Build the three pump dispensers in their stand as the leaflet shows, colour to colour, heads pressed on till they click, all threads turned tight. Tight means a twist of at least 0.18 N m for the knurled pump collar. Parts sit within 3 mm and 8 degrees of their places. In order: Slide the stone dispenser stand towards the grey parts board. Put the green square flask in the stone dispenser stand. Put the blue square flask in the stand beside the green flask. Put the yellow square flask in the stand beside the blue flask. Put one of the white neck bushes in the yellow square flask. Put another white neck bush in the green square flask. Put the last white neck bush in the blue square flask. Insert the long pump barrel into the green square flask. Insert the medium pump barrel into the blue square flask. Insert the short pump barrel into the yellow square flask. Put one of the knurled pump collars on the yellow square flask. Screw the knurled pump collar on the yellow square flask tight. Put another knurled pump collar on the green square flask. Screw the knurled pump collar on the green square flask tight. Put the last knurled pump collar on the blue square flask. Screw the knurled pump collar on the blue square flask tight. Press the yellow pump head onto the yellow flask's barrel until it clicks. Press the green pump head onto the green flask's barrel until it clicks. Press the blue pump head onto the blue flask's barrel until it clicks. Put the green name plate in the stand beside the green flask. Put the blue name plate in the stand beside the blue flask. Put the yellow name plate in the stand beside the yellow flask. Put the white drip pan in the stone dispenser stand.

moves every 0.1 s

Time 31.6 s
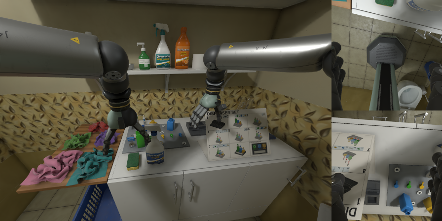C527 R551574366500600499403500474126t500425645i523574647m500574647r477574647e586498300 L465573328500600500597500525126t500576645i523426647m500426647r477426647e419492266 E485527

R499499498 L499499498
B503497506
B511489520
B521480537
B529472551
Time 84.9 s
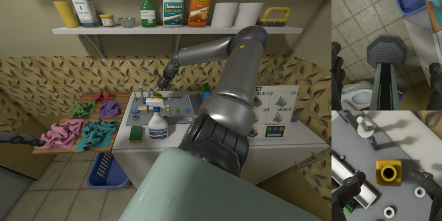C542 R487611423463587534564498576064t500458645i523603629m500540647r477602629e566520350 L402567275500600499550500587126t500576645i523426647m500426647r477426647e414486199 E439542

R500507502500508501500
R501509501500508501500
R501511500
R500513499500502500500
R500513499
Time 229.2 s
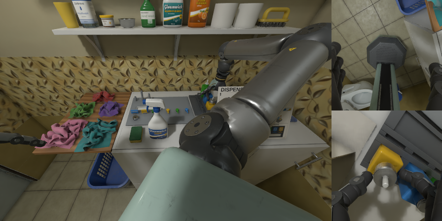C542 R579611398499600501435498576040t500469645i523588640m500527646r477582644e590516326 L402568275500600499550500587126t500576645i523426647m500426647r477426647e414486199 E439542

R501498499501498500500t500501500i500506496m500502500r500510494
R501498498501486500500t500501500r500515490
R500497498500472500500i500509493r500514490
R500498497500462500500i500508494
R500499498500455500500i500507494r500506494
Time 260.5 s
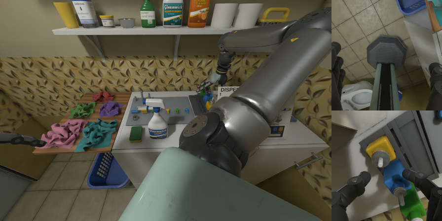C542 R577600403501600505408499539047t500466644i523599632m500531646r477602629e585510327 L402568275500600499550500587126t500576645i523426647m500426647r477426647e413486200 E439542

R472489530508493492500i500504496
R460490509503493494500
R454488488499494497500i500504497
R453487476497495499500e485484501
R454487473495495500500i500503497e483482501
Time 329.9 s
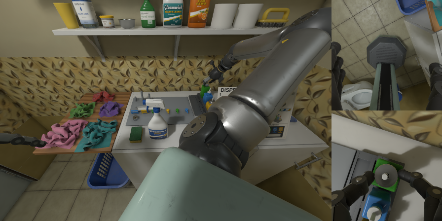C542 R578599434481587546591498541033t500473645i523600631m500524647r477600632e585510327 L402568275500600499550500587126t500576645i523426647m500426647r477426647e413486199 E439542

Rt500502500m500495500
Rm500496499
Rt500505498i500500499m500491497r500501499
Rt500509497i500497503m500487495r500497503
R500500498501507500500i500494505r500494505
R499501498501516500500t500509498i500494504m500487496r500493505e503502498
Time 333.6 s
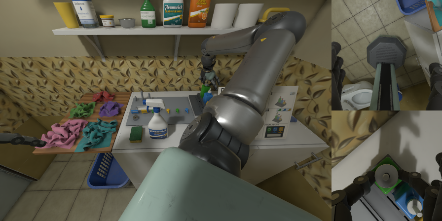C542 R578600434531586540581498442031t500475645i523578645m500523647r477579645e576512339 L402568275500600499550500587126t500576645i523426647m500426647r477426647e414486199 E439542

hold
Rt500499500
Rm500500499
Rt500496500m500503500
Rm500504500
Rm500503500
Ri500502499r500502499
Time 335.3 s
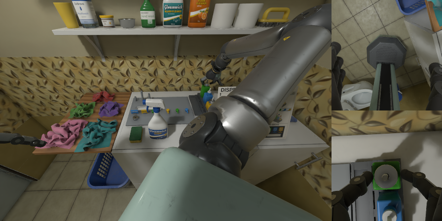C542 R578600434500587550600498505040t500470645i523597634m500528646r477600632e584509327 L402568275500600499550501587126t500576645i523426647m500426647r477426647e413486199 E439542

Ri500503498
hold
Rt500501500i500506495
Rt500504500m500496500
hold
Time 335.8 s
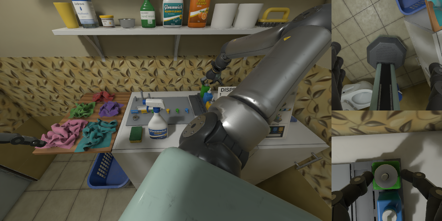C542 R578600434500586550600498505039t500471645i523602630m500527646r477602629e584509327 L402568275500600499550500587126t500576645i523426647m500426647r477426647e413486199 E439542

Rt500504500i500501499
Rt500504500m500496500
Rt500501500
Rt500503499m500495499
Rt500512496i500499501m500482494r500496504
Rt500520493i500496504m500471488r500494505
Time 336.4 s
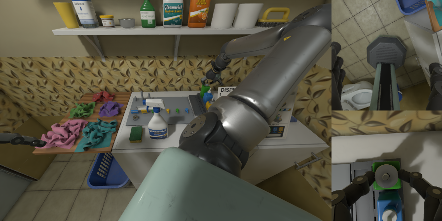C542 R578600434500587550600498504030t500475644i523601631m500523646r477602630e584509327 L402568275500600499550500587126t500576645i523426647m500426647r477426647e413486199 E439542

Rt500523491i500493506m500468485r500494505
R500498499500501501500t500523491i500492506m500467485r500494505
R500499499499504501500i500493505r500494505
R500500498499508500500i500494504r500493505e499504505
R500501498500511500500i500493504
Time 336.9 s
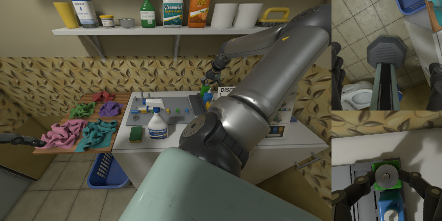C542 R578600434502587549600498498028t500476644i523591638m500522646r477592638e584509328 L402568275500600499550500587126t500576645i523426647m500426647r477426647e413486199 E439542

R500500499500513500500i500493504
R500500499500513500500i500494504r500496503
R500500499500511500500i500494503r500495503
R500500498500507500500i500496502m500467484r500497502
hold
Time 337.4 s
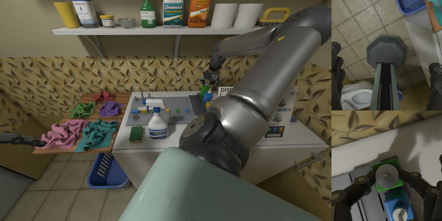C542 R578600434512587548598498479027t500477644i523581644m500522646r477586642e583510330 L402568275500600499550500587126t500576645i523426647m500426647r477426647e414486199 E439542

Rt500521492i500498501r500499500
hold
hold
R501500499500503500500i500498500r500497501
R501500499500505500500r500496502
R501500499500506501500
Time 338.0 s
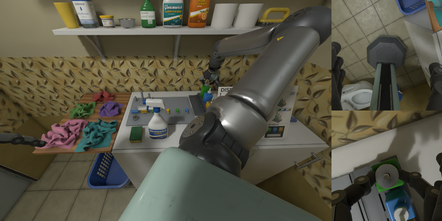C542 R577600434514587548597498476027t500477644i523578645m500522646r477582643e582510331 L402568275500600499550500587126t500576645i523426647m500426647r477426647e414486199 E439542

R501500499500506501500i500499500r500496502
hold
R501500499500502500500
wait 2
Rt500512497m500480493
Rt500501500m500498500
Rt500499500m500501500
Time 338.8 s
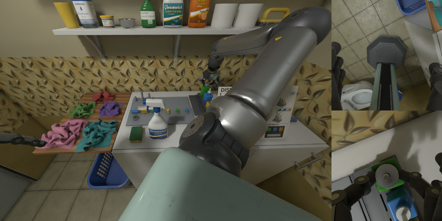C542 R578600434515587547596498472029t500477644i523577645m500523646r477578645e582510331 L402568275500600499550500587126t500576645i523426647m500426647r477426647e414486199 E439542

hold
R501500499t500499500
Rm500500499
Rt500495500i500503499m500504500r500503498
Rt500491500i500512494m500508500r500513493
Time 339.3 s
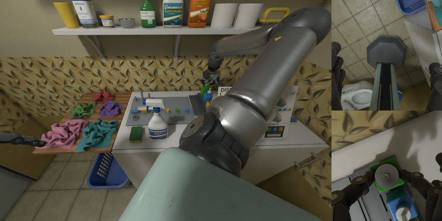C542 R578600434516587547596498471036t500473644i523579644m500526646r477580644e581510331 L402568275500600499550500587126t500576645i523426647m500426647r477426647e414486199 E439542

Rt500491501i500518490r500514492
Rt500495501m500504501r500513492
Ri500511492r500512491
Ri500509493r500510492
R500493498r500507494
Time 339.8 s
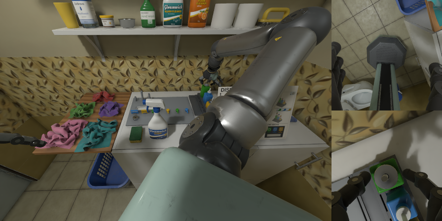C542 R578600434516587547596498471048t500466645i523599632m500532647r477599632e581510331 L402568275500600499550500587126t500576645i523426647m500426647r477426647e414486199 E439542

R500482498r500504497
R499474496i500502498
R495471492499500500500
R485474484498499500500i500501499
R474480473498498500500
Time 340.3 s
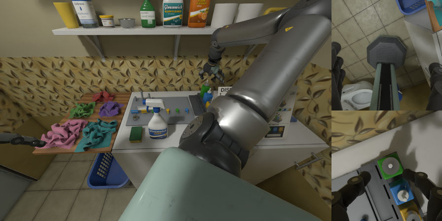C542 R573587429515588546596498472048t500466645i523602629m500532647r477602629e580503327 L402568275500600499550501587126t500576645i523426647m500426647r477426647e413486199 E439542

R465486465497497501500
R462488463497497501500e503491485
R462489463496497501500e509502491
R461489463496496501500e514512496
R461489464496496501500e509509499
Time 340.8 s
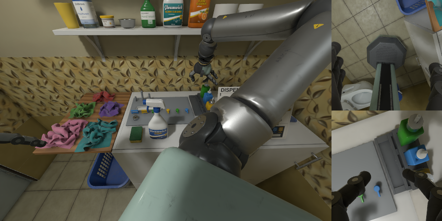C542 R551582410511590542598498478048t500466645i523602629m500532647r477602629e584501320 L402568275500600499550500587126t500576645i523426647m500426647r477426647e414486199 E439542

R460491465496497501500
R457492467496497501500
R455494470496497501500
R453496472496497501500
R452498474496497501500e478488513
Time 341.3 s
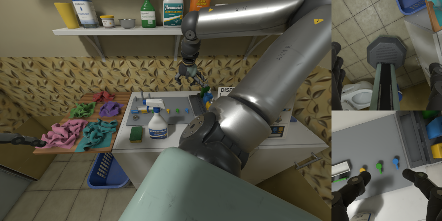C542 R527579394508593536599498483048t500466645i523602629m500532647r477602629e580499322 L402568275500600499550500587126t500576645i523426647m500426647r477426647e414486200 E439542

R451499476496496501500e474487515
R451499477496496501500
R450500477496497501500
R450502477496497501500
R451506480496496501500
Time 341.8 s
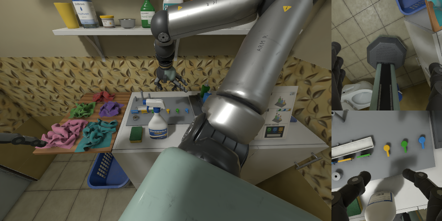C542 R502579383506595531599497489048t500466645i523602629m500532647r477602629e564493331 L402568275500600499550501587126t500576645i523426647m500426647r477426647e414486199 E439542

R452511484496496501500
R453518488496497501500e462503524
R455526492497497501500
R458530496497496501500
R459533498497496501500
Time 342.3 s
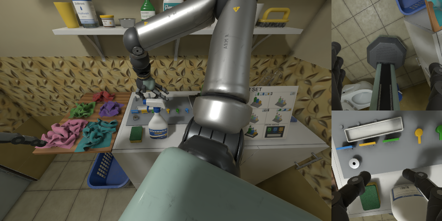C542 R477591377504597524600497496048t500466645i523602629m500532647r477602629e542493343 L402568275500600499550501587126t500576645i523426647m500426647r477426647e414486199 E439542

R460535499497497501500e458516522
R461535500497497501500e460522523
R462535501497497501500e459521518
R463536500497497501500e459522515
R470534499498497501500e468526515
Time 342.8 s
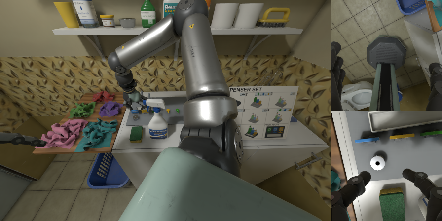C542 R454614377503598517600497502048t500466645i523602629m500532647r477602630e518504353 L403568275500600499550501587126t500576645i523426647m500426647r477426647e414486199 E439542

R484529500
R495521500
R500509499
R501500499500500501500
hold
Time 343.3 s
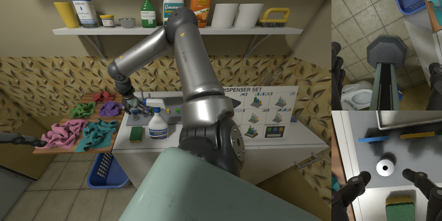C542 R451621378502599517600498503048t500466645i523602629m500532647r477602630e513510356 L403568275500600499550500587126t500576645i523426647m500426647r477426647e414486199 E439542

R500499499
hold
hold
R500505499
R500512499501499500500
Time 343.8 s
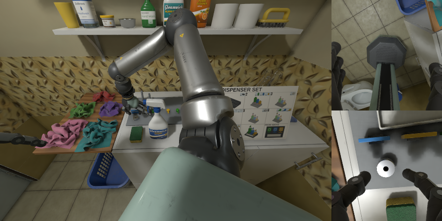C542 R451623378502599517600498503048t500466645i523602629m500532647r477602630e513510357 L403568275500600499550500587126t500576645i523426647m500426647r477426647e414486199 E439542

R500515499
R500515498
R500514498
R501512498
R501507499
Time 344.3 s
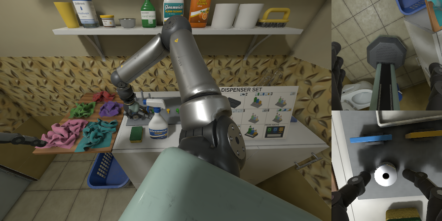C542 R451631377502598518600498504048t500466645i523602629m500532647r477602630e509514358 L403568275500600499550500587126t500576645i523426647m500426647r477426647e414486199 E439542

hold
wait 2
Rt500503500m500496500
Rt500505500m500494500
Rt500505500
Rt500505500m500494500
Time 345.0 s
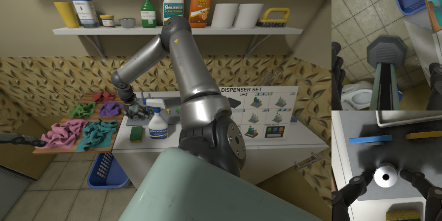C542 R451632378502598518600498504041t500469645i523602629m500528647r477602630e509514358 L403568275500600499550500587126t500576645i523426647m500426647r477426647e414486199 E439542

Rt500505500m500494500
Rt500505500m500494500
Rt500505500m500494500
Rt500505498i500499501m500491497
Rt500511496i500497503m500483493r500497503
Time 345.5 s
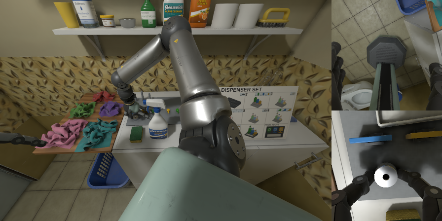C542 R451632378502598518600498504031t500474645i523602629m500522647r477602630e509514358 L403568275500600499550500587126t500576645i523426647m500426647r477426647e414486199 E439542

Rt500516494i500494505m500474489r500493506
R501494499i500494505m500476490r500492506
R501484499t500517495i500494505m500476490r500493506
R508477501i500494505r500494505
R523478504t500516495i500493505r500493504
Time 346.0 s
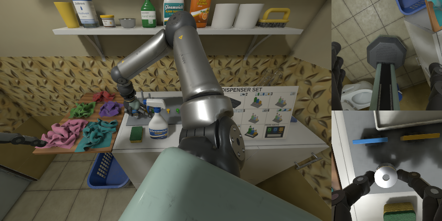C542 R453625378501598518600498504029t500475645i523594637m500521646r477593637e513512357 L403568275500600499550500587126t500576645i523426647m500426647r477426647e415486199 E439542

R537481508i500493504r500495503
R545484510i500493504r500498501e549502503
R549486510i500493504
R550486510i500493504
R549486510i500493504
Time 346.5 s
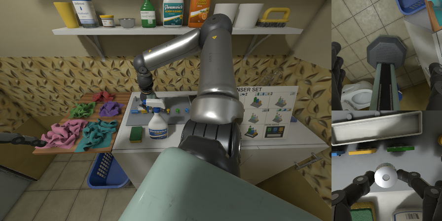C542 R478617384501598518600499504029t500475645i523583643m500521646r477584643e540513357 L403568275500600499550500587126t500576645i523426647m500426647r477426647e414486199 E439542

R548486510e545505490
R548486510e538494483
R548486510e534489479
R550486510
R550485510
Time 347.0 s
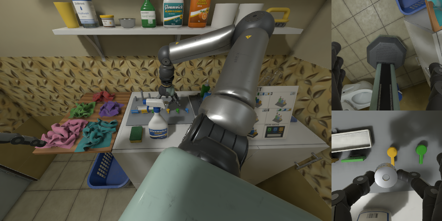C542 R505610390501598518600499504029t500475645i523579645m500521646r477584643e564512348 L402568275500600499550500587126t500576645i523426647m500426647r477426647e414486199 E439542

R550486510500500499500
R549486511e524492477
R549486511
R549486510
R549486510
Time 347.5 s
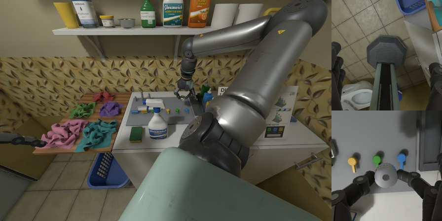C542 R531603397501598517600498504029t500475645i523579645m500521646r477584643e577506333 L402568275500600499550500587126t500576645i523426647m500426647r477426647e414486199 E439542

R549486510500500499500
R549486510
R549486510
R548486510
R548486510
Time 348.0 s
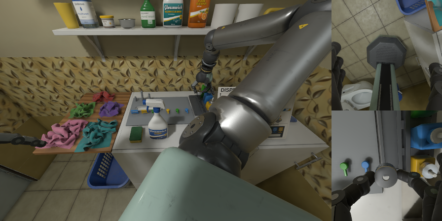C542 R558596403501598517600498504029t500475645i523579645m500521646r477584643e582502323 L402568275500600499550500587126t500576645i523426647m500426647r477426647e413486199 E439542

R548487510
R548487511
R540491511
R525500512
R512506511
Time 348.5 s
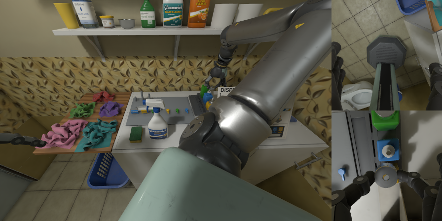C542 R577593410501598517600498504029t500475645i523579645m500521646r477584643e581501322 L402568275500600499550500587126t500576645i523426647m500426647r477426647e413486199 E439542

hold
R501500500
hold
hold
hold
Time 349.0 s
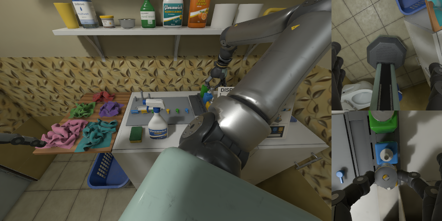C542 R578593411501598518600498504029t500475645i523579645m500521646r477584643e581502324 L402568275500600499550500587126t500576645i523426647m500426647r477426647e413486199 E439542

hold
R500499501
R501499503
R501500504e499506507
R501500504
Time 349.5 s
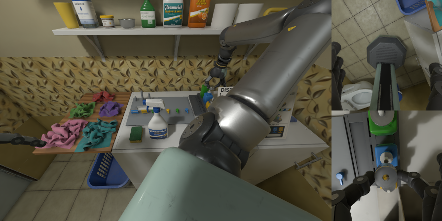C542 R578593412502598517600498504029t500475645i523579645m500521646r477584643e581503325 L402568275500600499550500587126t500576645i523426647m500426647r477426647e414486199 E439542

R501500504
R500500504
R500499505
R500499504
R501500504
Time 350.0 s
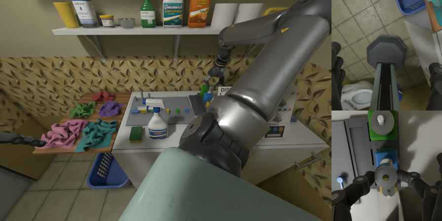C542 R578594416502598517600498504029t500475645i523579645m500521646r477584643e580504328 L402568275500600499550500587126t500576645i523426647m500426647r477426647e414486199 E439542

R501500504
R501502502
R500504499
R500504498
R500504498
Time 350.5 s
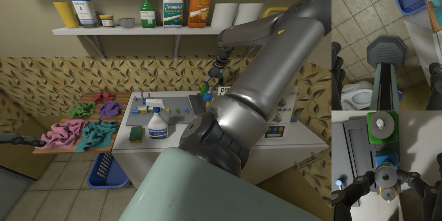C542 R579596417502598518600498504029t500475645i523579645m500521646r477584643e579505329 L402568275500600499550500587126t500576645i523426647m500426647r477426647e414486199 E439542

R500504498
R500505498
R501504498
R501503498
hold
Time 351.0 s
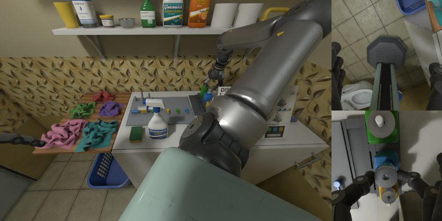C542 R579599416502598517600498504029t500475645i523579645m500521646r477584643e580506330 L402568275500600499550500587126t500576645i523426647m500426647r477426647e414486199 E439542

R500501498
R500501498
R500501498
R501502499
R501503499
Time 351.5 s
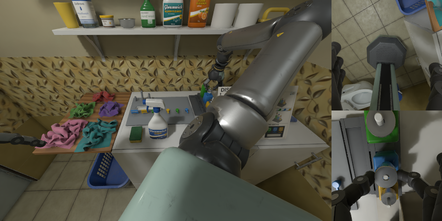C542 R579600416502598517600498504029t500475645i523579645m500521646r477584643e580507330 L402568275500600499550500587126t500576645i523426647m500426647r477426647e414486199 E439542

R500503499
R500503498
R501502498
R501501498
R501501499
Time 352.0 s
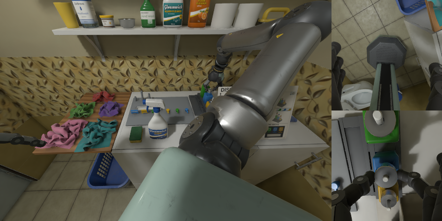C542 R579602416501598517600498504029t500475645i523579645m500521646r477584643e581508330 L402568275500600499550500587126t500576645i523426647m500426647r477426647e414486199 E439542

R500501499
R500501499
R500501498
R501502498
hold
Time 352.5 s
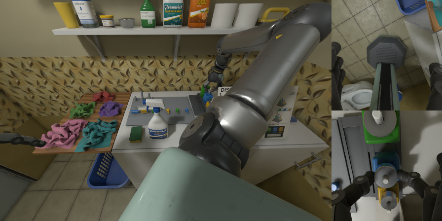C542 R579603416502598518600498504029t500475645i523579645m500521646r477584643e581508331 L402568275500600499550500587126t500576645i523426647m500426647r477426647e414486199 E439542

R500499499
R500499499
hold
hold
hold
